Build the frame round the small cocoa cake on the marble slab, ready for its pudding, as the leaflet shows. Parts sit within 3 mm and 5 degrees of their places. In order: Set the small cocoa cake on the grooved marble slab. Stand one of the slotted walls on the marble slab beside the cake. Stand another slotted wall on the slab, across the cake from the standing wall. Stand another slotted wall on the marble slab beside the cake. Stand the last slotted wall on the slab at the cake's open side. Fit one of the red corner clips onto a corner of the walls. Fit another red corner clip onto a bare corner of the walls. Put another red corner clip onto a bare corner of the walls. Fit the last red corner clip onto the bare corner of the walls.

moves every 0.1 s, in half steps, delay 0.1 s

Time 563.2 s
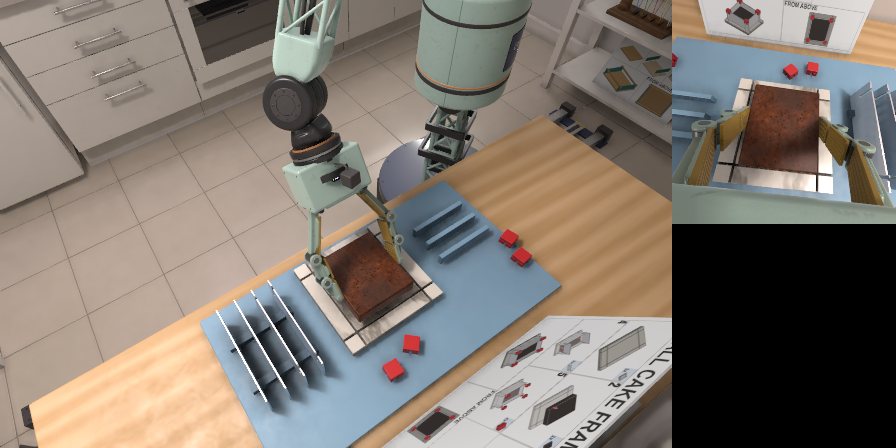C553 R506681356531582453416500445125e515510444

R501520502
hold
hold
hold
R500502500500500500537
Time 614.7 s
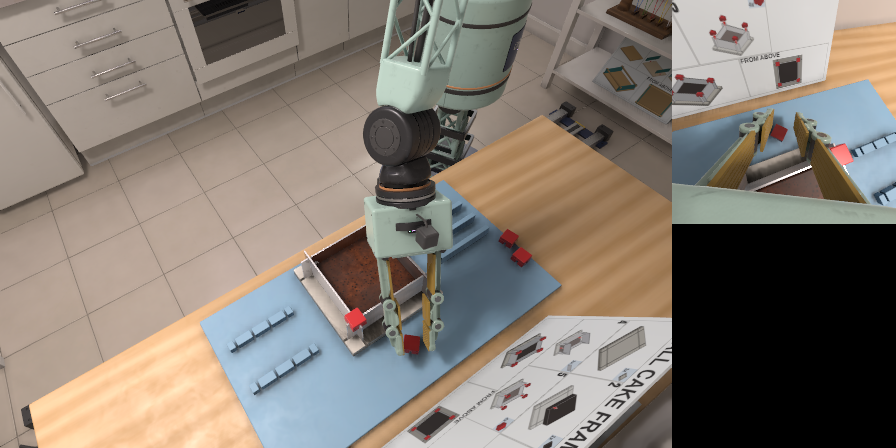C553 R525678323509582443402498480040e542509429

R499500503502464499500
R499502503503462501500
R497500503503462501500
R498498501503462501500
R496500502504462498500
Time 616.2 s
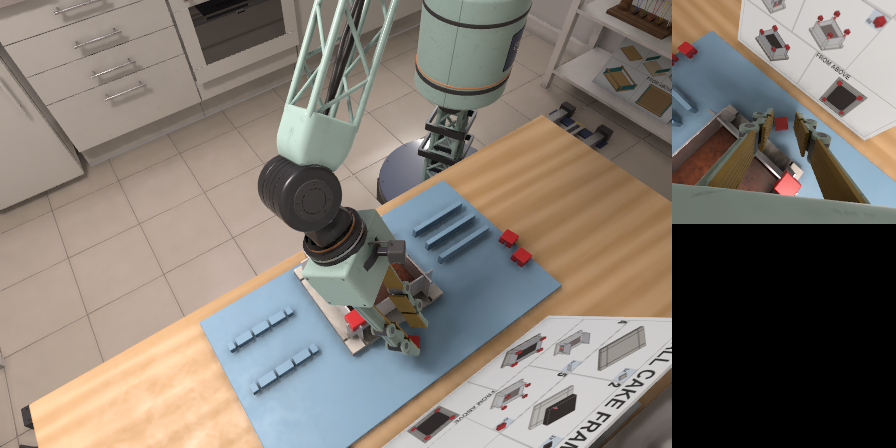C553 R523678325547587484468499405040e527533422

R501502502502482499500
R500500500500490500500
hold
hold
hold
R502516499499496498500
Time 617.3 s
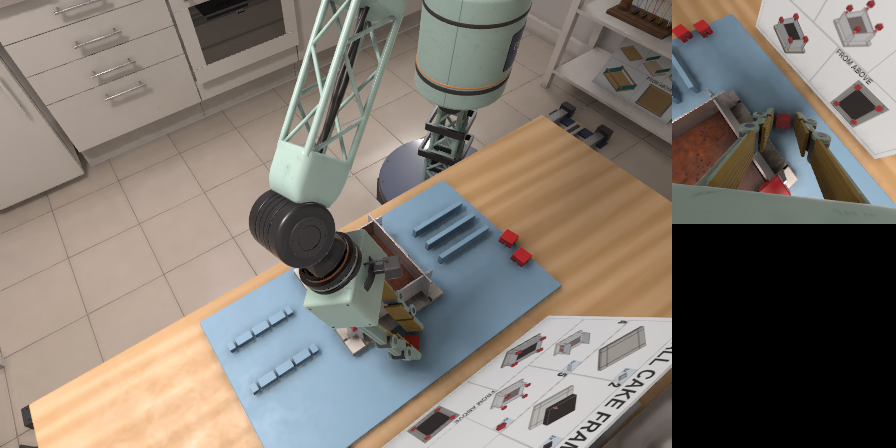C553 R523685325549586491481500402040e526544418

hold
R500498500501500502460
R500500500
hold
hold
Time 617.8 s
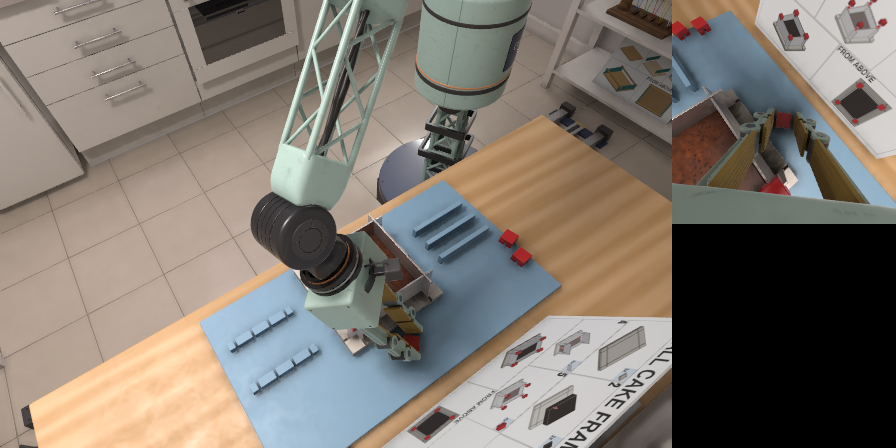C553 R523686325549587491481500402033e526544418

hold
hold
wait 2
R501480502
R502462504500502500500
R504452518500514500500
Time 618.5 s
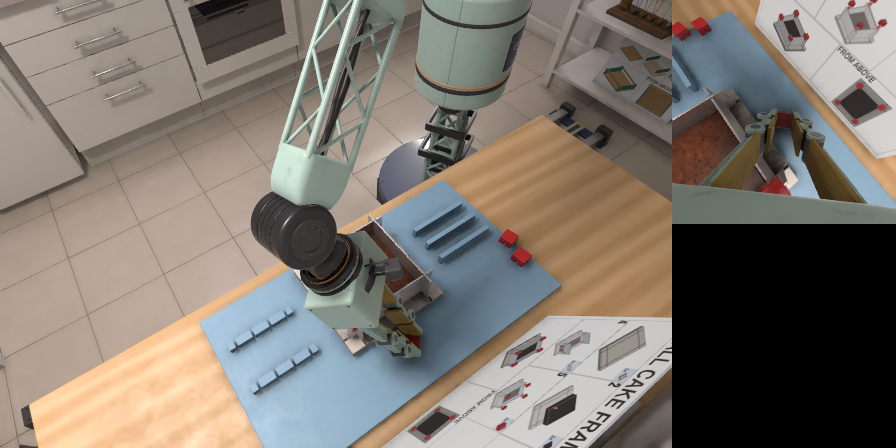C553 R523683325549587490480500402027e527540419

R510460531500526500500
R512460541500532500500
R512462545502534499500
R513464547502536499500
R514464546503536501500
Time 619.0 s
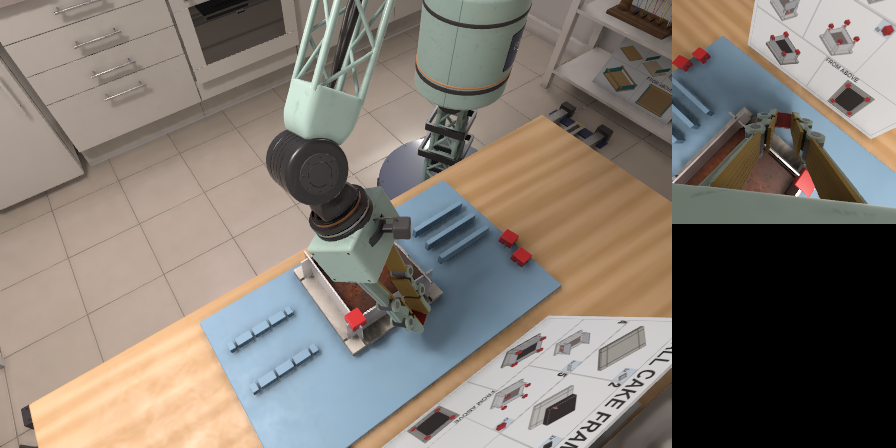C553 R526673335545586476454499411027e529515431

R514462546504536500500
R514464546504534500500
R514466544504534500500
R515468544504534500500
R513478538504530500500
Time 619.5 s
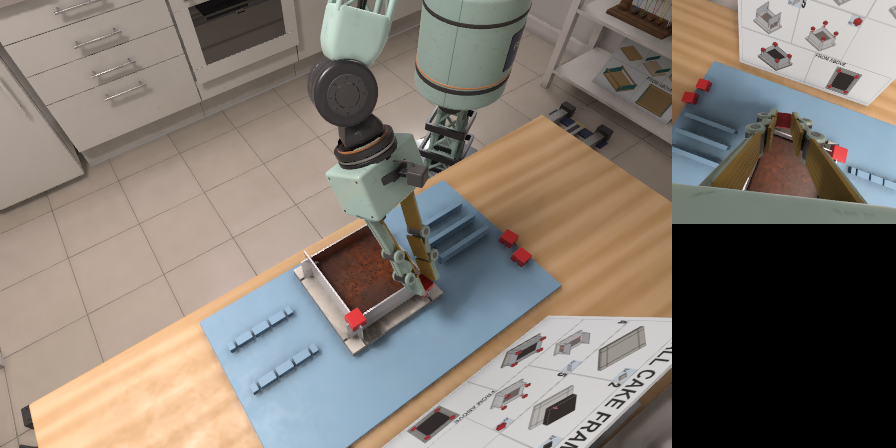C553 R529664346535586463428499430027e535498441

R510494533502524499500
R506516519502514499500
R502530505
R500524500
hold
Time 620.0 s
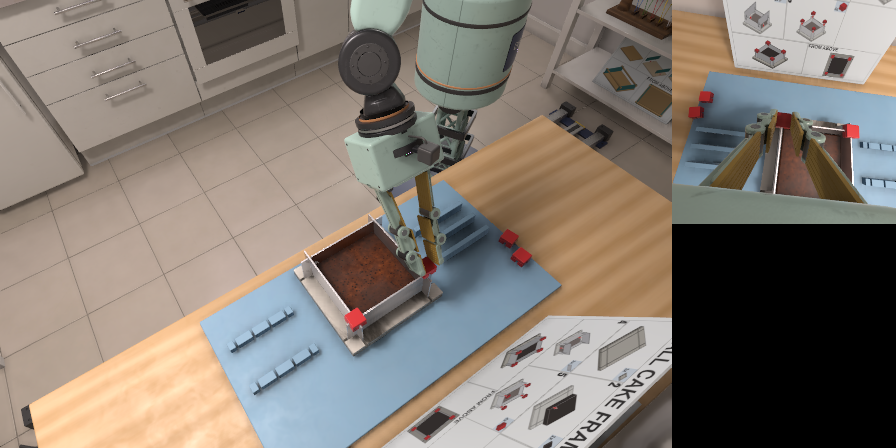C553 R531664353527587458416500445027e538492445

hold
R500500500
hold
hold
R502510499
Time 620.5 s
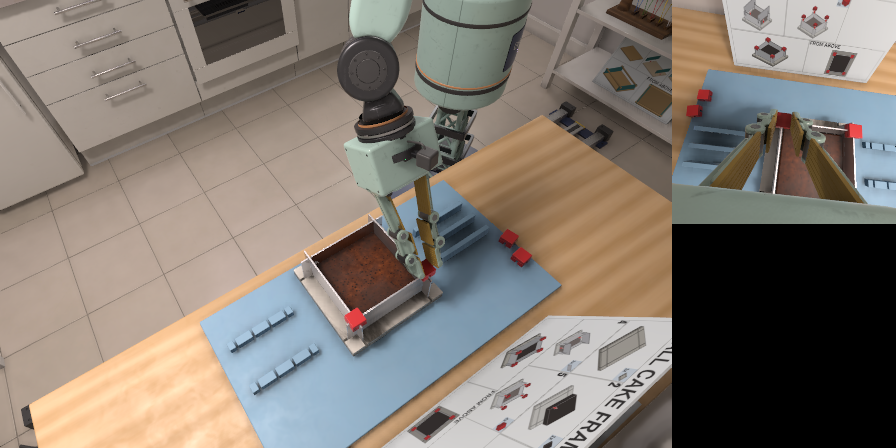C553 R531665353527587458417500445027e538493444

R502518499
R499522498
R498518501
R500510500
hold
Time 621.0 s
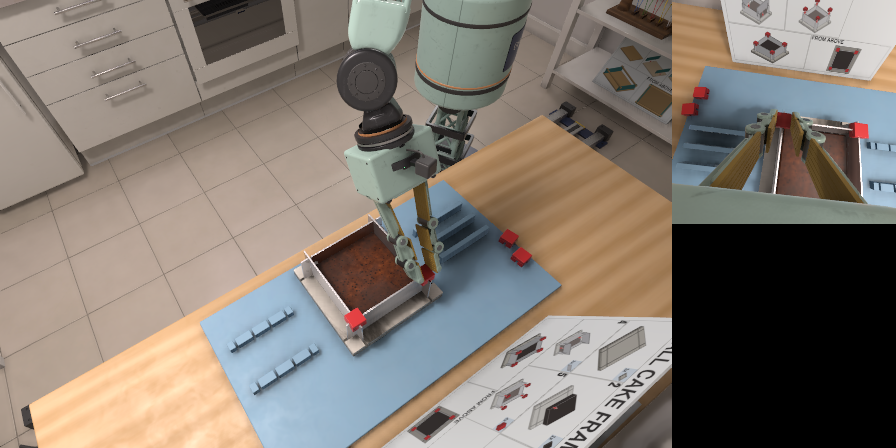C553 R531670353528587458417500445027e537496443

hold
hold
R500502500500500500517
hold
hold
hold
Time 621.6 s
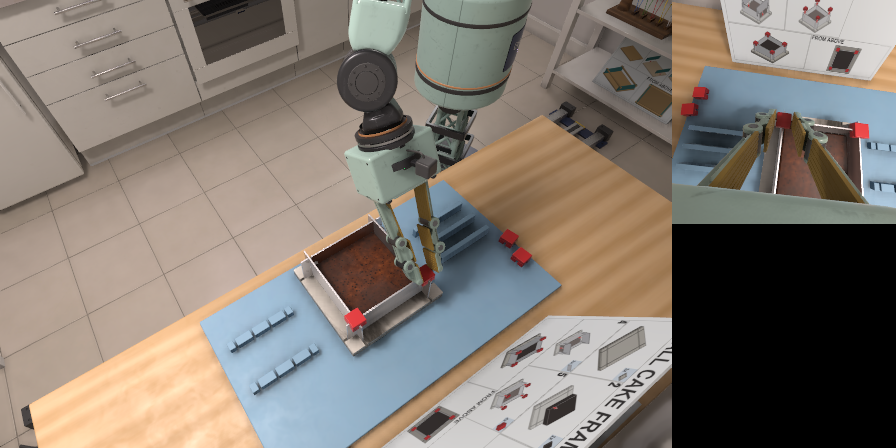C553 R531670353528587458417500445039e537496442

hold
hold
R500484500
R505468502
R529466511500498500503
R557480518499498498503
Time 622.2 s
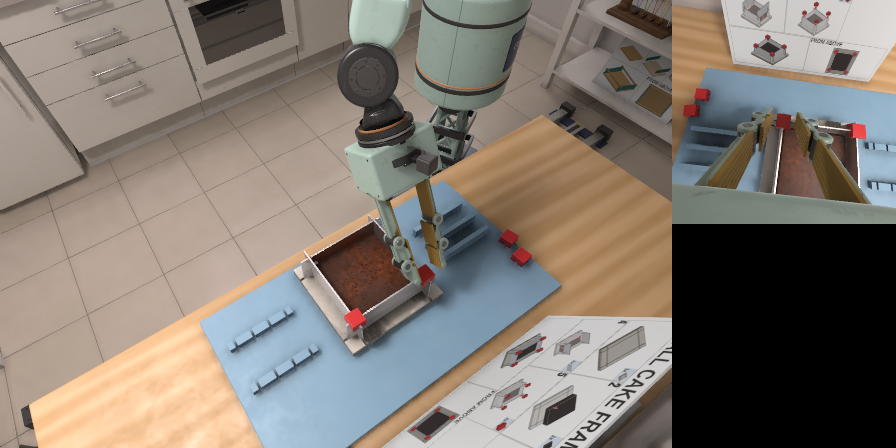C553 R532666353528587458417500445044e539492445

R579502523497496499503
R592518528497496497500
R597526530498496496500
R597526530498494496500
R596526531497494497500
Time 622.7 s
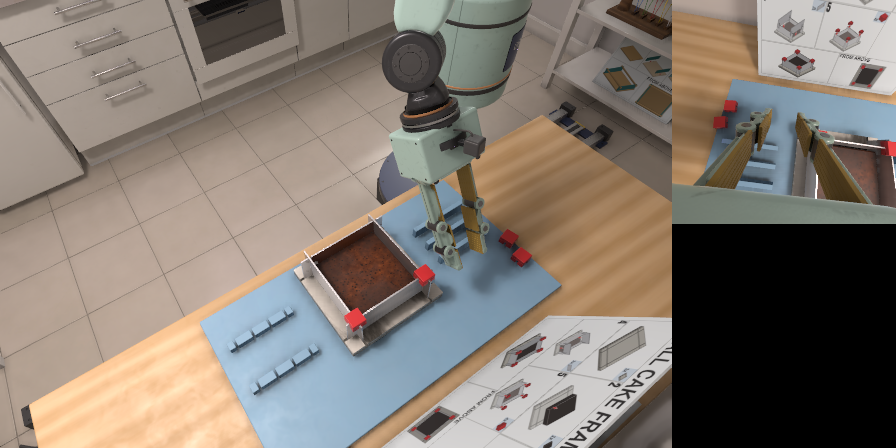C553 R555668361530585457418499443047e551489442

R596526531498494496500
R595526529498494495500
R588524528498494495500
R562526520
R538526511499496498500
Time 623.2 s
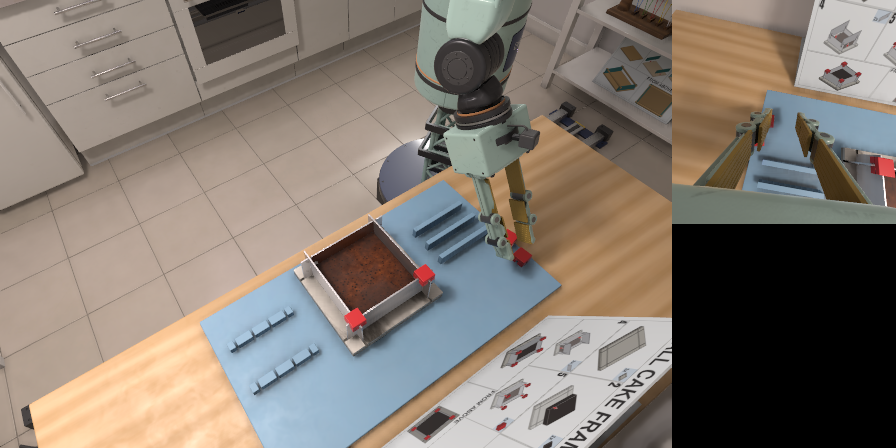C553 R578674368533583456420499440047e560490437

R516520506
R505508502501498497500
hold
hold
R502516504500496500500
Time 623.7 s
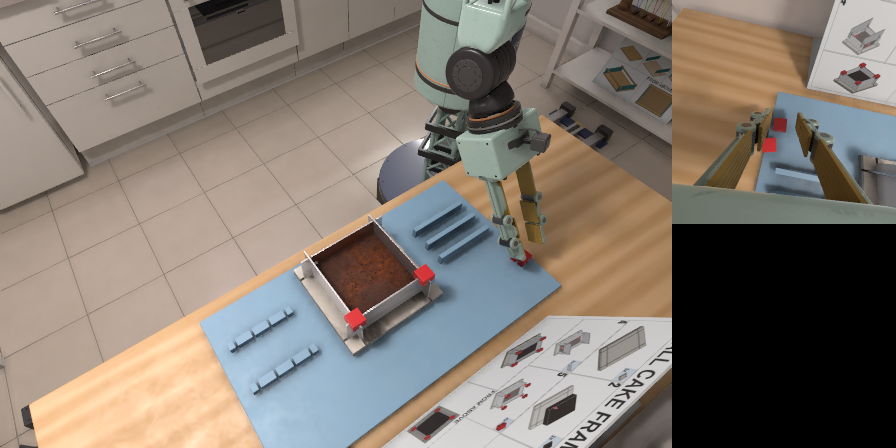C553 R583678370534583456421500438047e562493434

R503532507500492500500
R503538503
R501532502
R501520502
hold
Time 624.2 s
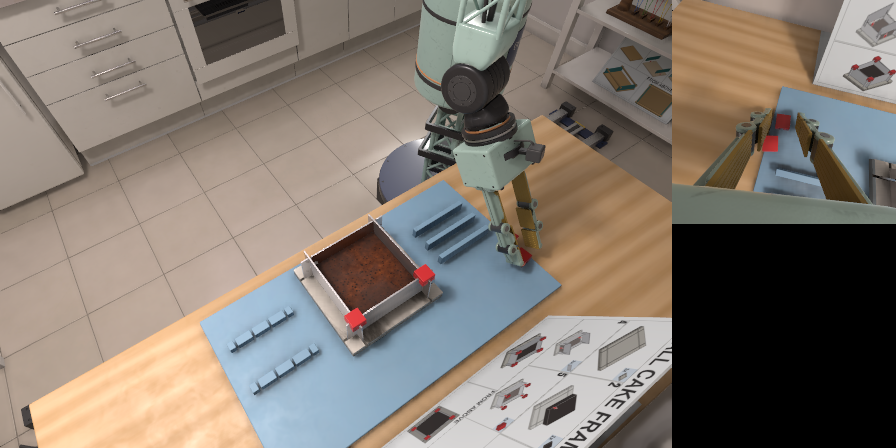C553 R583686371536583457424500435047e560500429

hold
R500500500500500500460
R500500500500500500460
R500500500500500500460
R500500500500500500464
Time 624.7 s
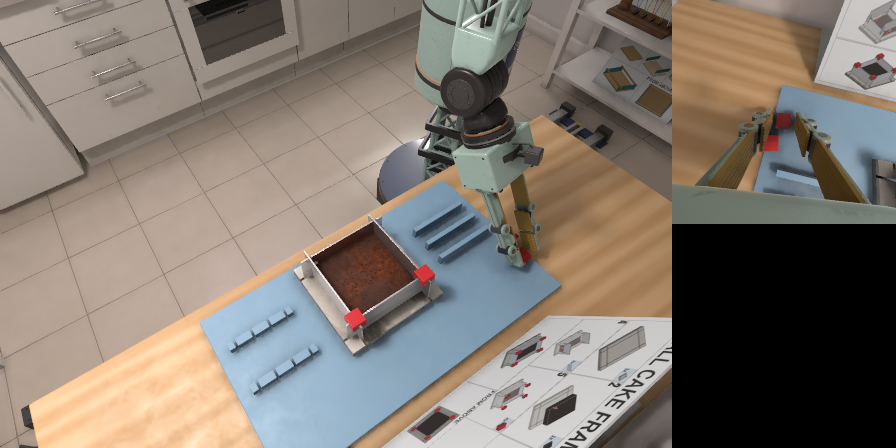C553 R583686371536583457424500435029e560500429

hold
hold
hold
hold
R500482500
R496464502
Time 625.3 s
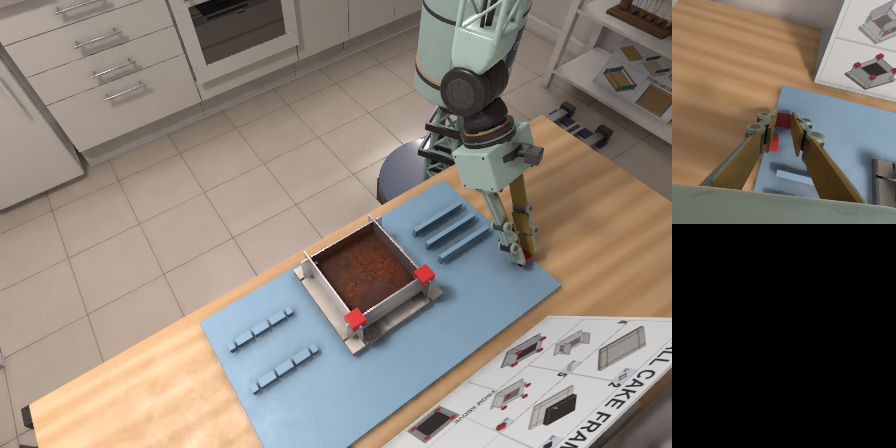C553 R583686371536583457424500435027e560500429

R477448506
R455446507502502499500
R428458515501504497500
R410474519
R399482520499504498500
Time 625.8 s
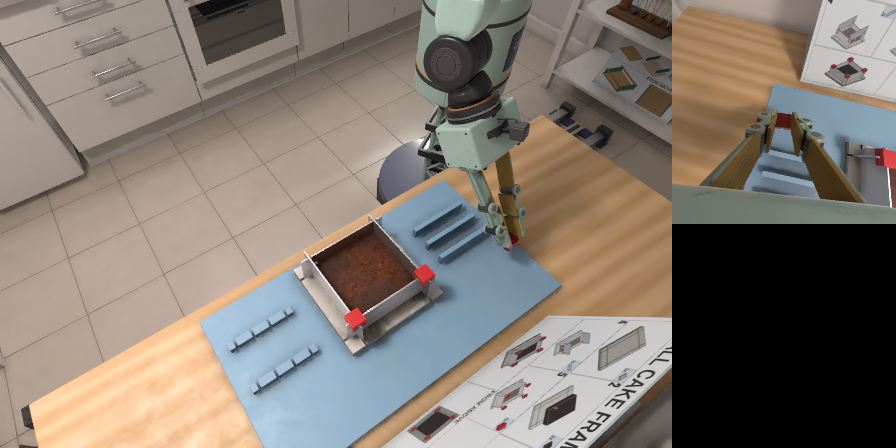C553 R569673374535583456422500437027e551490441

R399482520500504500500
R401482519501506502500
R401484519501506502500
R399482520501506502500
R399482520501506502500
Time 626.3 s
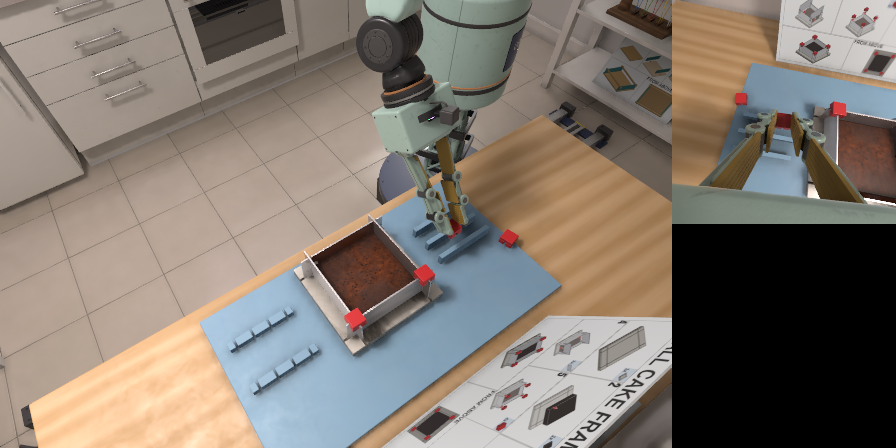C553 R544669378534582455420500440027e537488450

R401482519
R403482518501504502500
R403482518501506502500
R410486519501506502500
R438500513501504502500
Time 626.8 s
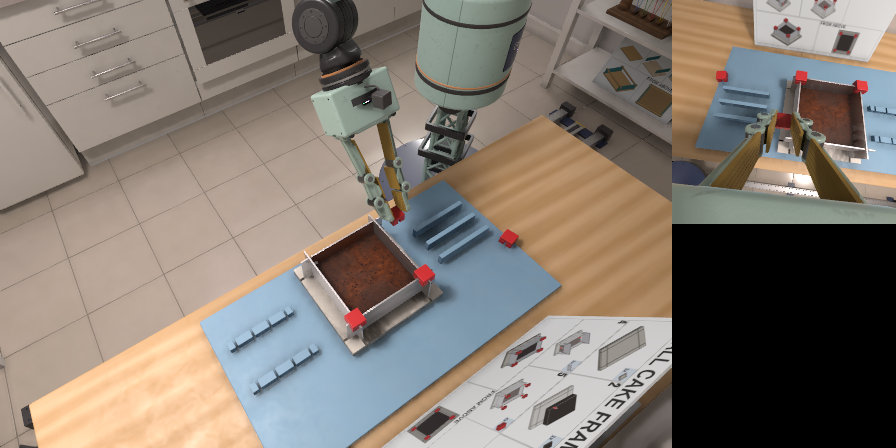C553 R515664384532583454417501444027e520487462

R465514505
R485516500
hold
hold
hold
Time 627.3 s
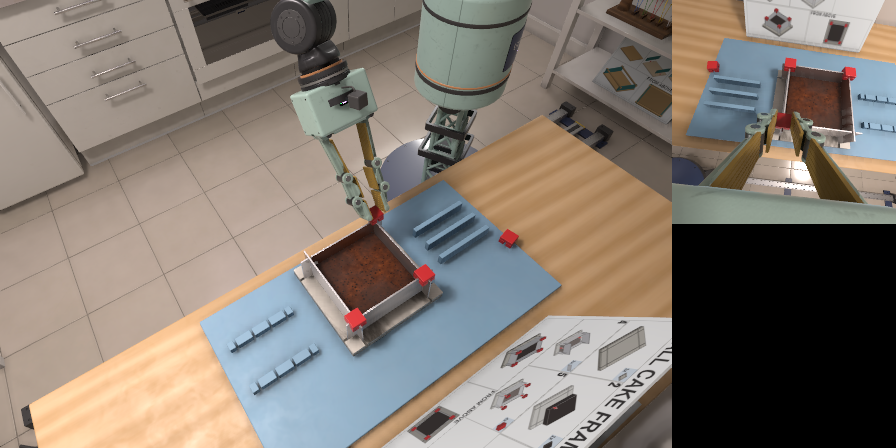C553 R510666385531583453417500445027e517489463

hold
hold
R500508500
R499518498
R499522498
R500518500
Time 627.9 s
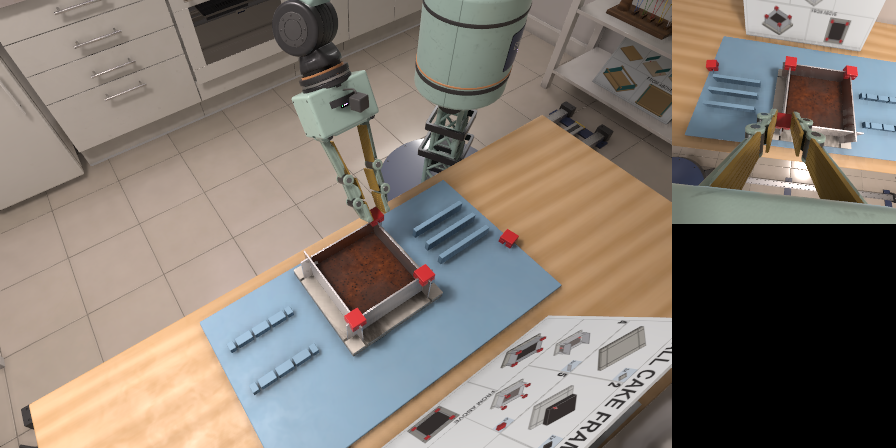C553 R510668385531583454417500445027e517490462

R500510500
hold
hold
R500502500500500500517
hold
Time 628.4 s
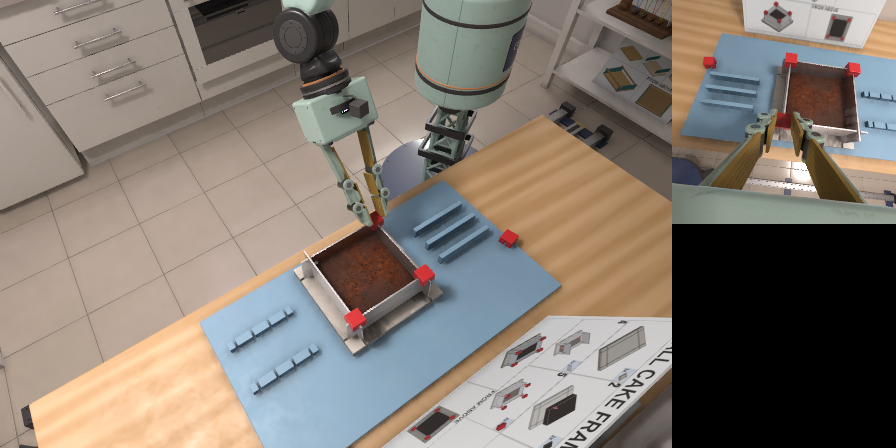C553 R510670385531583453417500445027e516492461

hold
hold
hold
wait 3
R500482500
R506466499
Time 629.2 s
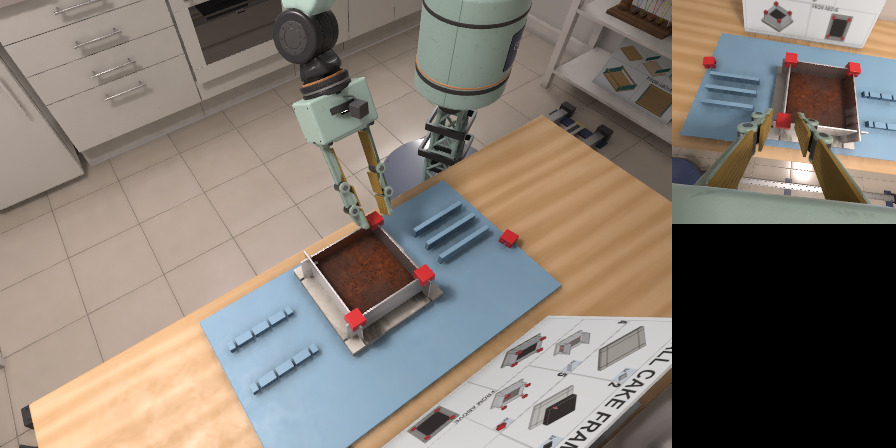C553 R510669384531583453417500445044e516491461

R535466499500498500500
R566480496500494500500
R590500494500490500500
R600514494500490500500
R605520494499490498500
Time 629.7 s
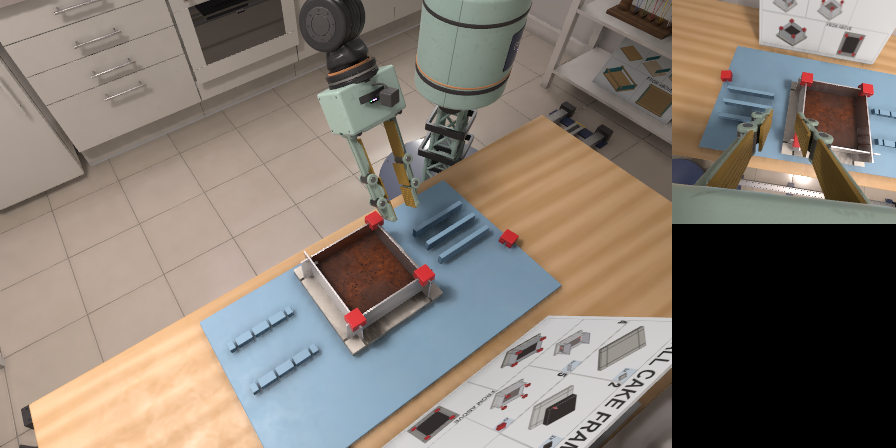C553 R525665384533583455419499441044e524486460

R606520496499488498500
R604520496499488498500
R605522494501488497500
R605522494500488496500
R606520496498488496500
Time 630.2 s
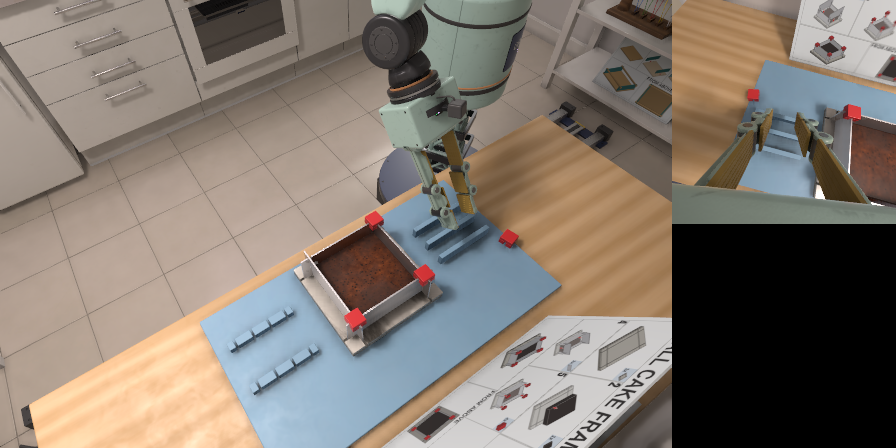C553 R557671383538583458426500433044e541488448

R604520496499490498500
R597520495499490498500
R571524496498492496500
R543526498498494496500
R517516499
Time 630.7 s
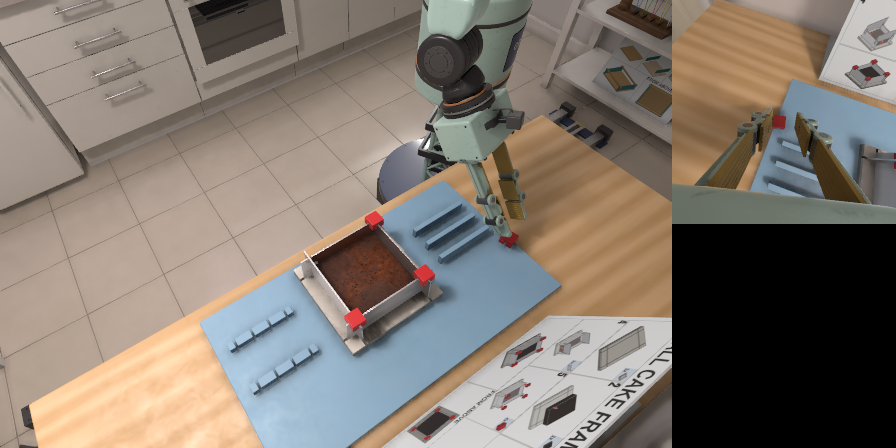C553 R578677382541582461431500428044e552491440

R504506500
hold
hold
R500516500
R501532502
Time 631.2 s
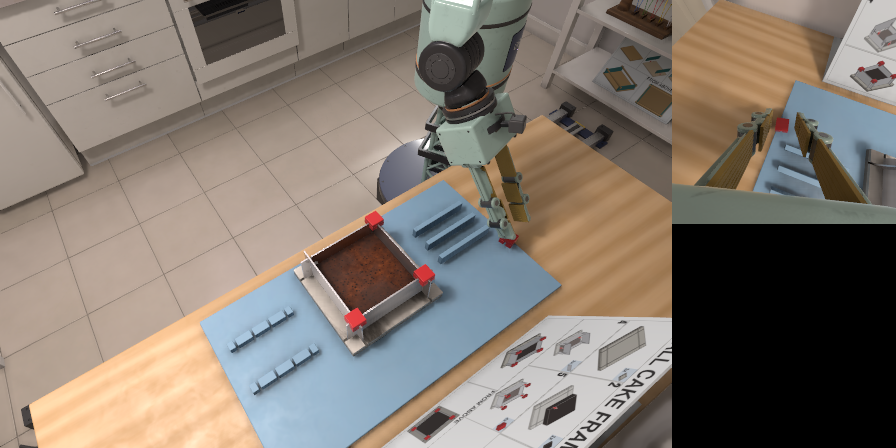C553 R579679382542582461432500427044e552494437

R500538500
R498532501
R498520501
hold
hold
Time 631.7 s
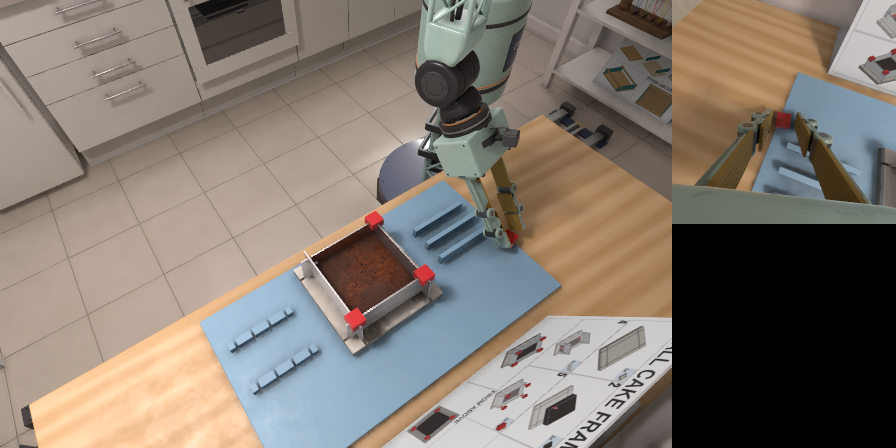C553 R579686382542582461432500427044e550501433

R501498502501500502460
R502500499501500502460
R502500499500500500460
hold
R498500501500500500465
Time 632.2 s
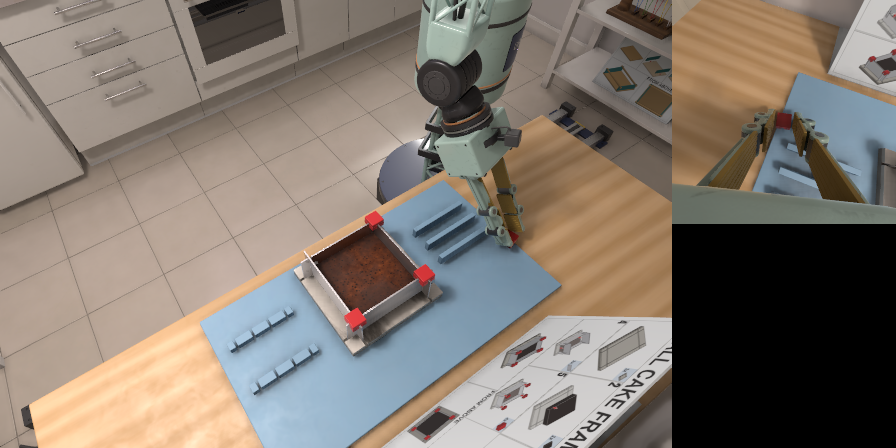C553 R579686382542582461432500427028e551500433

hold
R500500500
hold
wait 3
R500482500
R500462500
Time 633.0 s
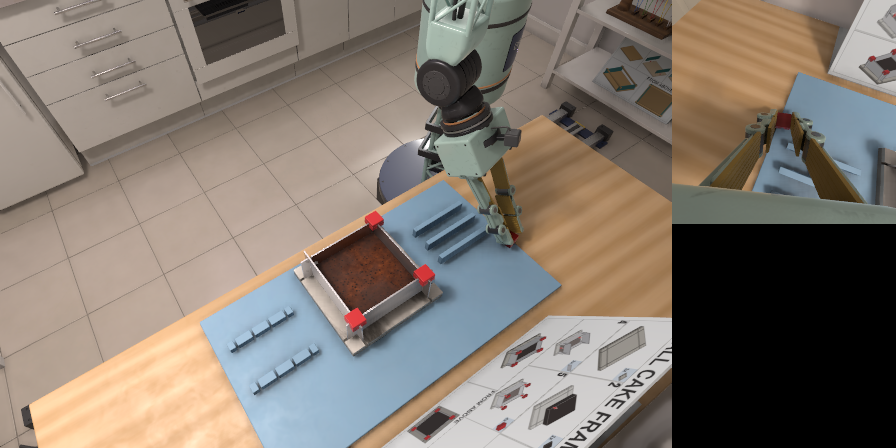C553 R579686382542582461432500427027e551500433

R496436500
R488424497
R457434493502502499500
R426456488501504497500
R404478482501506497500
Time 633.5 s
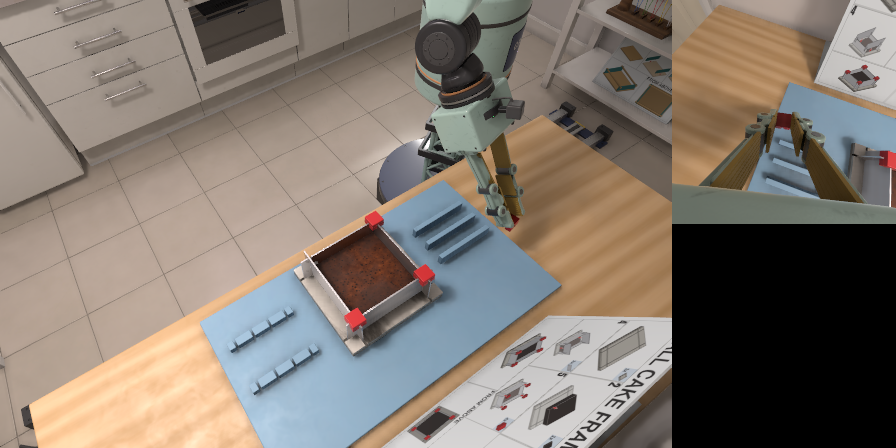C553 R571669381541582460430500428027e550486446

R398490483499506498500
R398494483498508501500
R398496483498510501500
R399494482499510503500
R399494480499508503500
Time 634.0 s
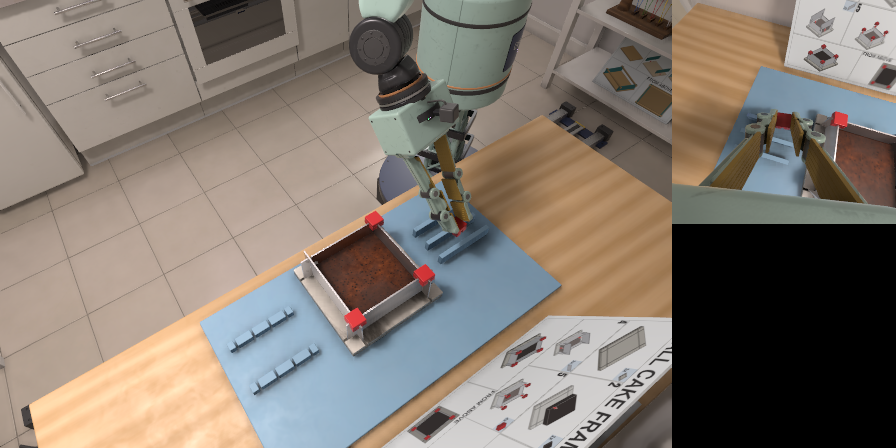C553 R543666376540582458426501433027e534489451

R399494480499508503500
R397494481499508503500
R399494482499508503500
R399494482499510503500
R399494482499510503500
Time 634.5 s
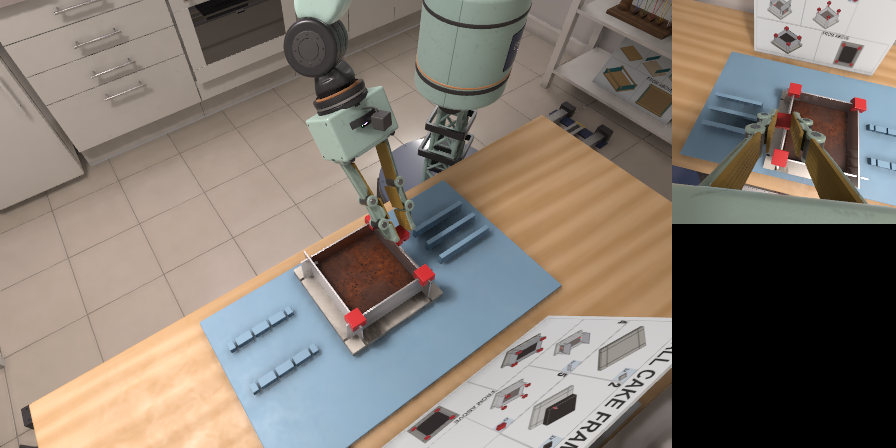C553 R515665371537582456422502438027e521494455

R399494482497508503500
R399494480497508503500
R399494480498508501500
R402494483498508501500
R409496484497508503500
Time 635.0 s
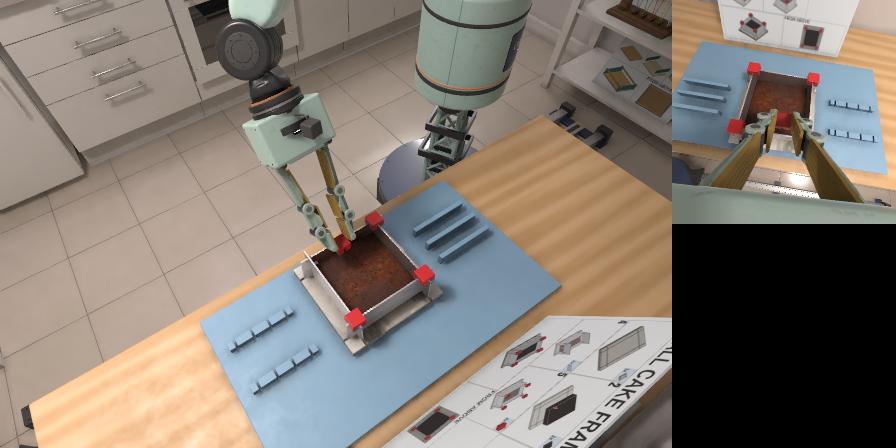C553 R490663366535582454419502442027e511499458

R435508488497508503500
R465518492
R487514495
R497506499
hold
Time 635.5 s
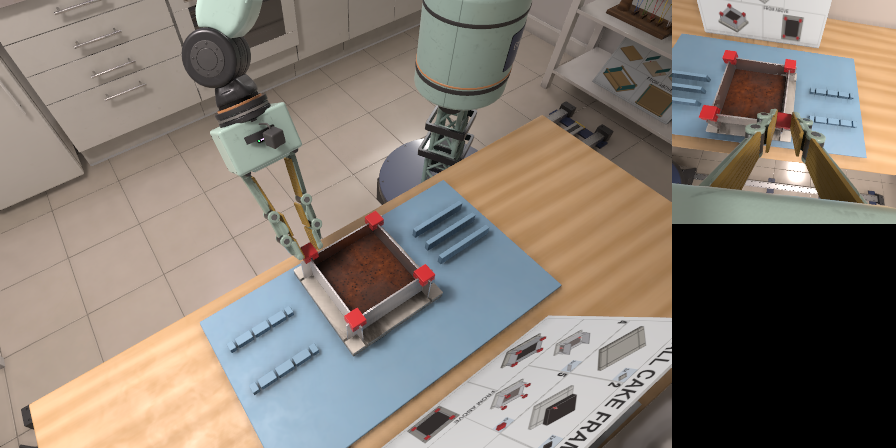C553 R478666364532582452417500445027e504505458

hold
R500510500
R500518500
R499522498
R500518500
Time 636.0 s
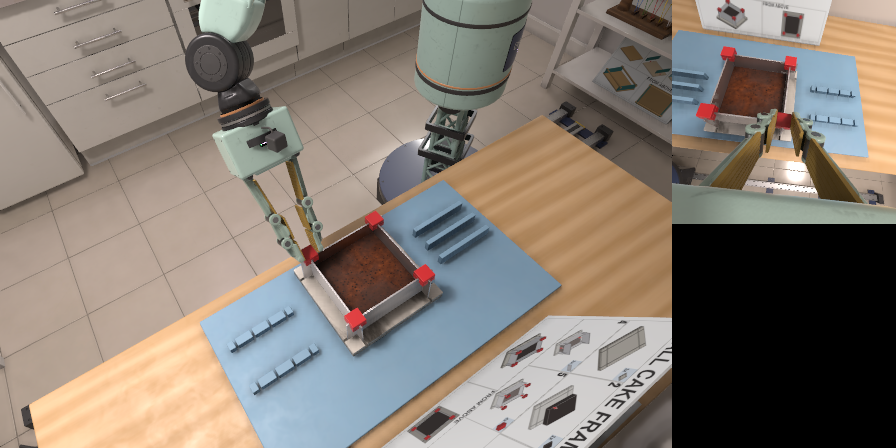C553 R478669364532582452417500445027e503507457

R500512500
hold
hold
hold
R500502500500500500517
hold
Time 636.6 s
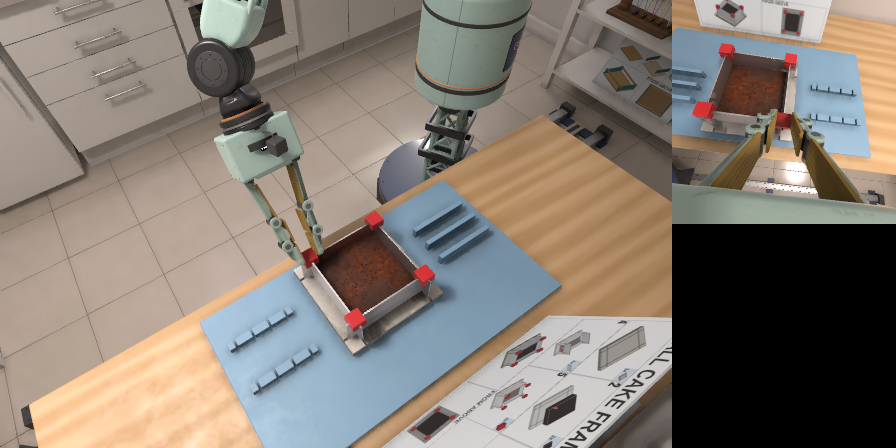C553 R478670364532582452417500445027e502508457

hold
hold
hold
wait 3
R500482500
R504460498500500500540
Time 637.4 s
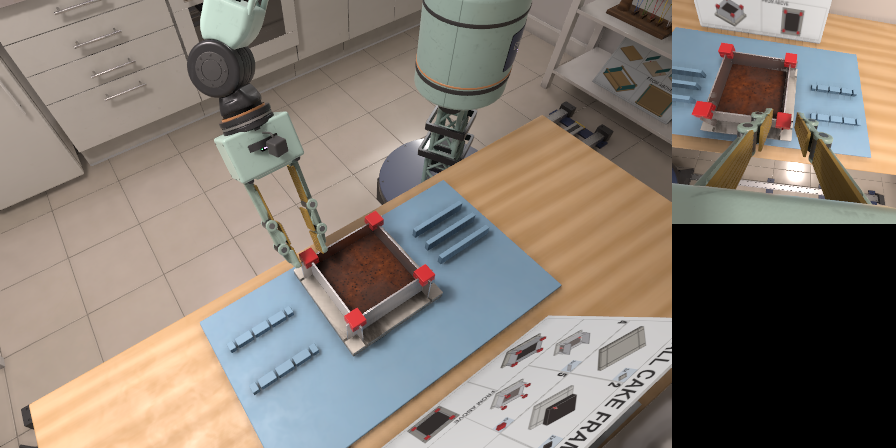C553 R478670364532582452417500445044e502508457

R516432497500500500540
R529416491500500500540
R541412488502500499540
R544420486502500499540
R536440488502498499530
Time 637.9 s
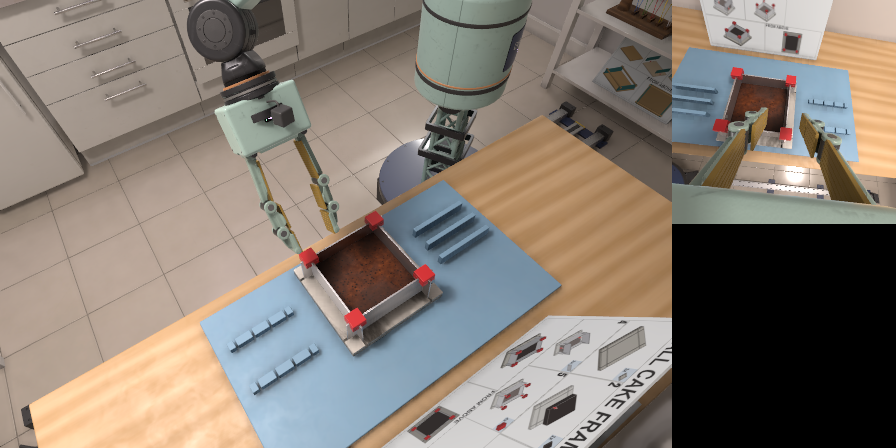C553 R485650362531582452416500446077e514492462

R524460491
R511482495
hold
R500500500499500498500
hold
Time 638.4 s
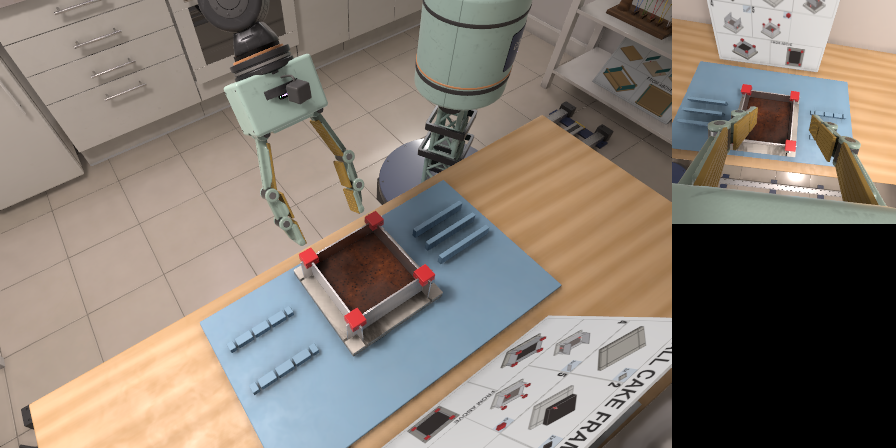C553 R489643361531582453416500445100e518489463

R503502501500500500460
R512508503500500500460
R528514505497500499460
R549524511497500499460
R564532515497500499460
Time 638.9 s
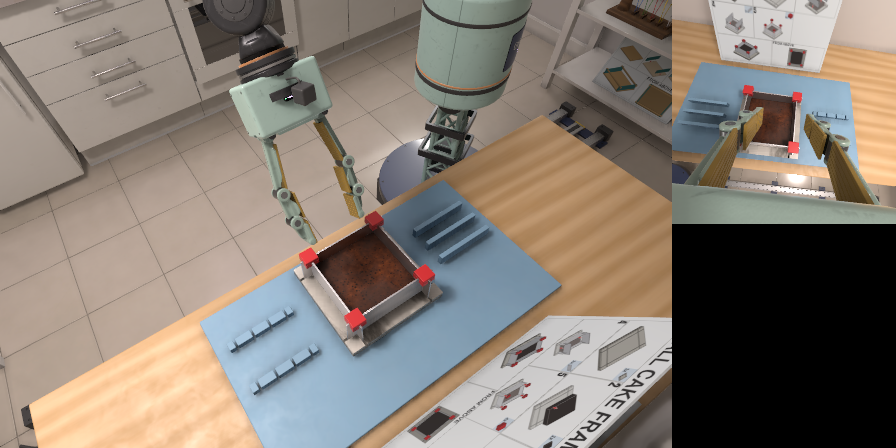C553 R494645361532582451416500445066e519488462

R578538517499500498460
R583540517498500496500
R583542517
R578544517499498498500
R559548513499498498500
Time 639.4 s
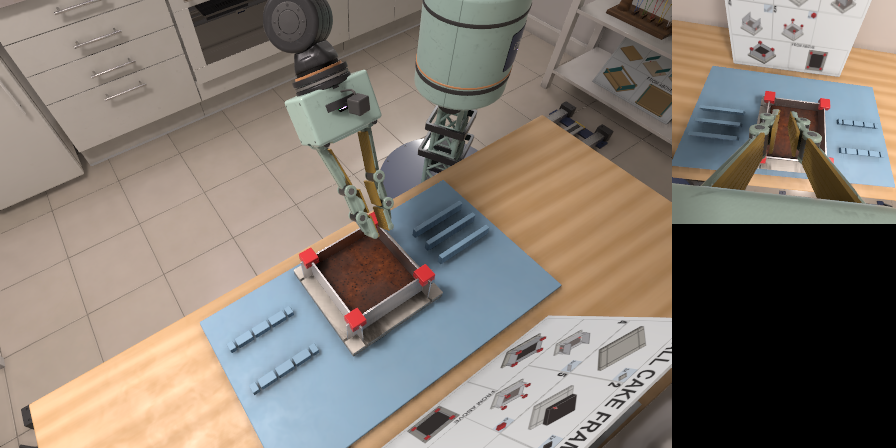C553 R513654366532580450416500446019e524487459

R535552508499498498500
R513546505
R504534500
R501518502
hold
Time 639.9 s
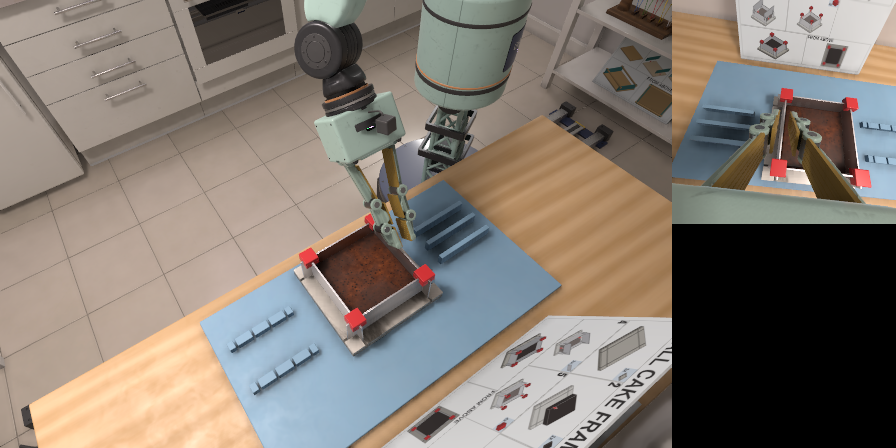C553 R522667368533579449416500445019e523494453

hold
hold
R500516500
R503532501
R502538499
